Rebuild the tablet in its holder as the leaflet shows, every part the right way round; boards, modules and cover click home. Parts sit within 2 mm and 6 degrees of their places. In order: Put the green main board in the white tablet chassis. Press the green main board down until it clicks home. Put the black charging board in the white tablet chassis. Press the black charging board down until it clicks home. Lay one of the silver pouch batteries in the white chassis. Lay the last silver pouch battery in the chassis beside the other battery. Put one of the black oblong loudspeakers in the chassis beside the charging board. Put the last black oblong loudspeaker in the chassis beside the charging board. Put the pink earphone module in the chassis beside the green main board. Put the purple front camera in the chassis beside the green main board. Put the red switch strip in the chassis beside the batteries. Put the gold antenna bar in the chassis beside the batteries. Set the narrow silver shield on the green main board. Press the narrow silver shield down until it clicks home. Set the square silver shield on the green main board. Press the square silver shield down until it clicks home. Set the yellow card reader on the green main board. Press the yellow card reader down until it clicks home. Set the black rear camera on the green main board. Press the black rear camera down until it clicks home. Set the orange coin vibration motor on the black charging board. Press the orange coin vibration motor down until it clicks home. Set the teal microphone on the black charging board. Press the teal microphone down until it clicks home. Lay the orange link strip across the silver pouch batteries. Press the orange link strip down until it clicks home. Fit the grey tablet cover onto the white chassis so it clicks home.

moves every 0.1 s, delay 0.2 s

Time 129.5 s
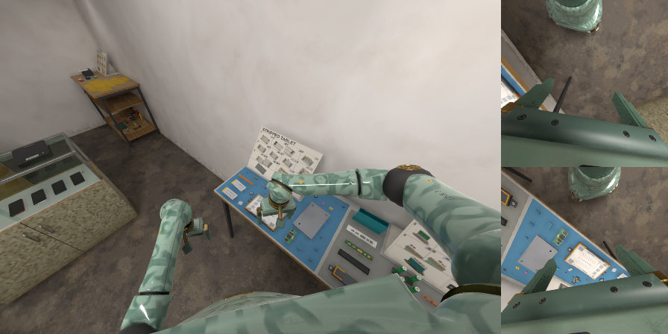C546 R524660330500600499402500481110e589579310 L445674316500600500402500481110e446620243 E489546

hold
Le490500500
L500499500e475500501
Le465499502
Le461497505
L500500500e460494507
Le461490509
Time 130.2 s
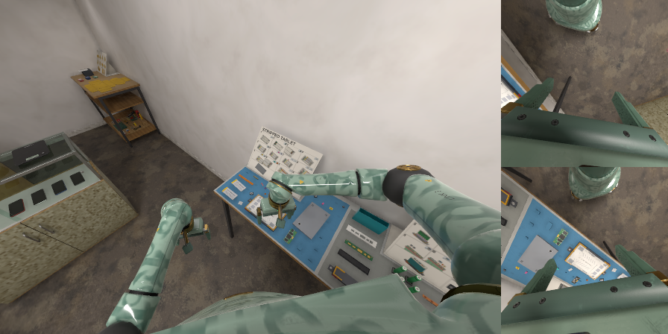C546 R524660330500600499402500481110e589579310 L445674316499600501402499482110e433619244 E489546

L500499500e462487512
L500499500e464485513
Le466483515
R500499499 Le469481517
Le471479518
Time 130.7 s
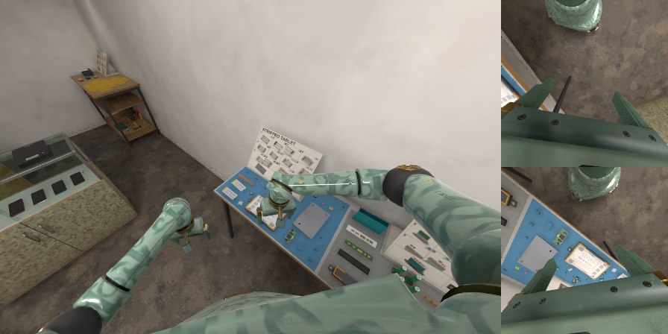C546 R524660330500600499402500481110e589579310 L445674316499600501402499482110e414612251 E489546

Le474477519
L500499500500500499500e478476520
Le481475521
R502497500 L499496500e484478518
R506491500 L496489501e488484510
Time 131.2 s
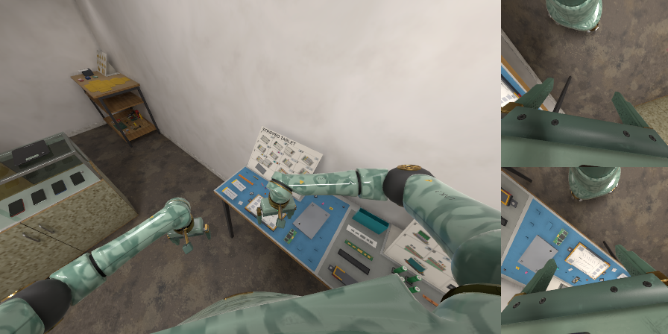C546 R524660330500600499402500481110e589579310 L445675316499600501402499482110e404603258 E489546

R511482501500501500500 L494479502500501500500
R517472501500502500500 L491469503500502500500
R523463502500502500500 L487460503
R528456502500503500500 L484453505499502499500
R531452502500503500500 L483449505499503500500
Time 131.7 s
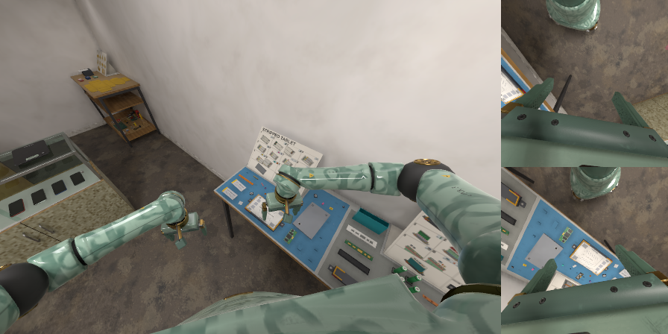C546 R529651331500600500402500482110e594575310 L441664317499600501401500483110e396594263 E489546

R532449502500503499500 L483448505500503500500
R533447503499503499500 L483447505500502500500
R533447503499503500500 L482447505499502500500
R533447503500503500500 L482448505499502500500
R533447503500503499500 L483448505499503500500
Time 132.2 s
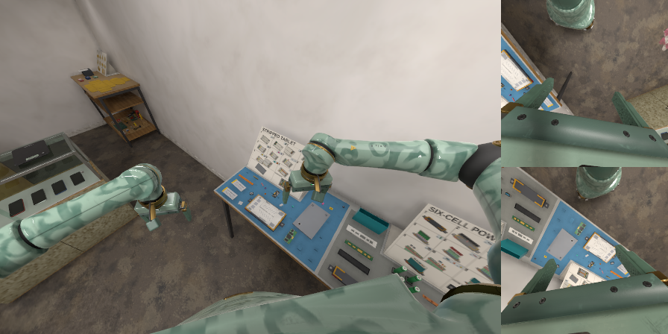C546 R548622333499600500401499488110e614555303 L431635320500600501401500488110e384578265 E489546

R533449503499503499500 L482447506
R530452502499503500500 L482447506499502500500
R526459502499503500500 L483448505500502500500
R520468502 L483449505500503500500
R514477501500501499500 L484454505
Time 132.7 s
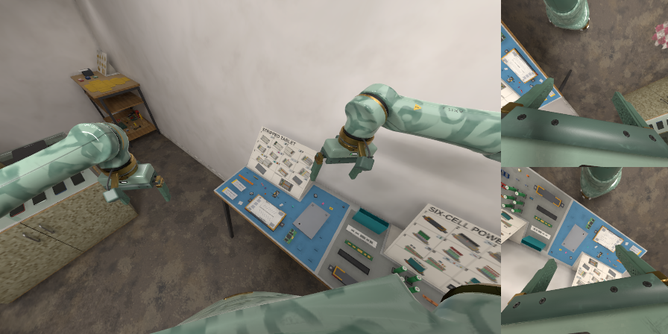C546 R564596334499600500400499494110e624544292 L422607323500600501400500492110e377561266 E489546

R509486501500501499500 L487463504499502500500
R505493501 L492475502
L495485501
L497492501
hold
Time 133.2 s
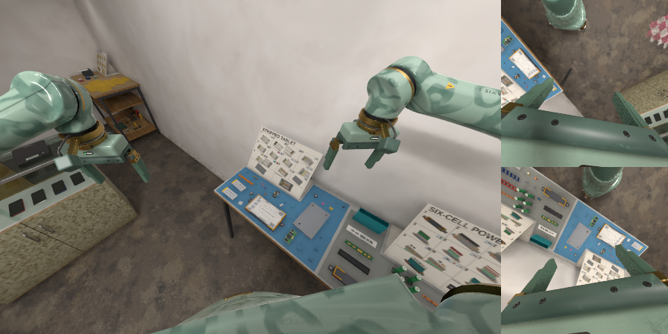C546 R568589335500600500400500495110e625541290 L416590324500600500400500495110e376551266 E489546

hold
hold
B501500499
B503502494
B506505488
B509508481
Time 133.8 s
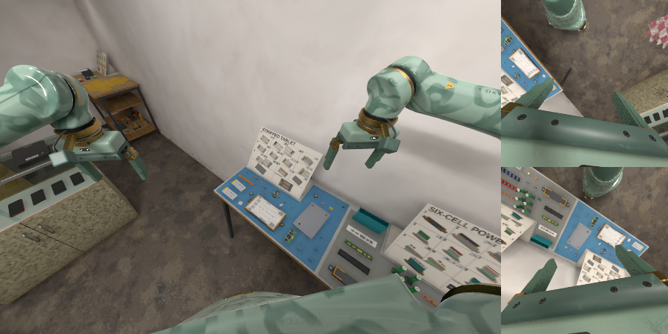C546 R568589335500600500400500495110e625541290 L416589325500600500400500495110e375550266 E489546

B513510474
B516512467
B519514461
B522516456
B525518451
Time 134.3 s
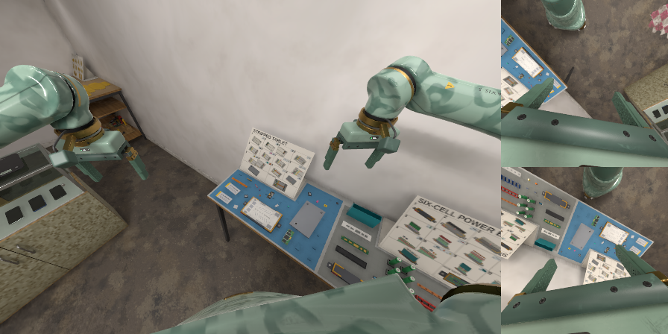C546 R568589335500600500400500495110e626541291 L416589324500600500400500495110e376550264 E489546

B526520447
B528521444
B530521442
B531522440
B530522439
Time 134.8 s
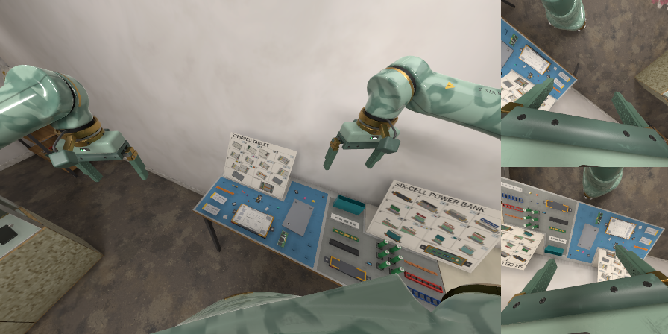C546 R568589335500600500400500495110e626541290 L416589325500600500400500495110e376550267 E489546

B530522439
B530522440
B530521442
B528520445
B526519449
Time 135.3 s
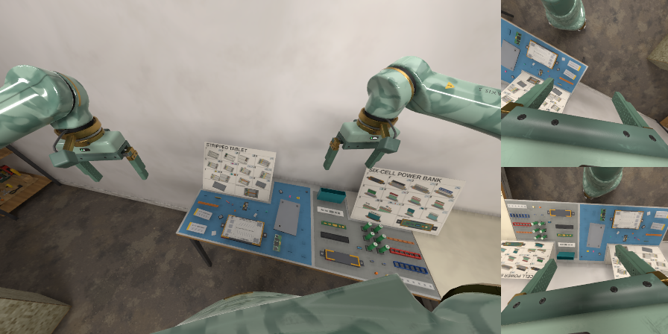C546 R568589335500600500400500495110e626541290 L416589325500600500400500495110e376550266 E489546

B524517453
B521516458
B518514463
B515512469
B512509475
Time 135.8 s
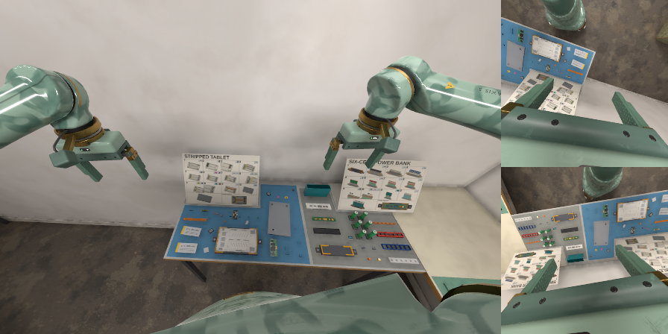C546 R568589335500600500400500495110e625541290 L416589324500600500400500495110e376550266 E489546

B509507482
B505504490
hold
hold
hold
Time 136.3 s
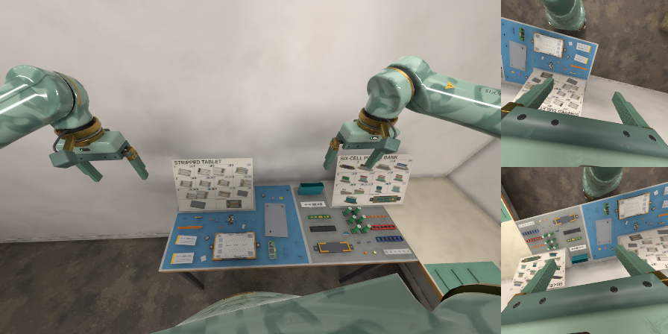C546 R568589335500600500400500495110e626541289 L416590324500600500400500495110e376550266 E489546

hold
hold
hold
R500502499 L500502499
R500505499e500506500 L500505499e499501499
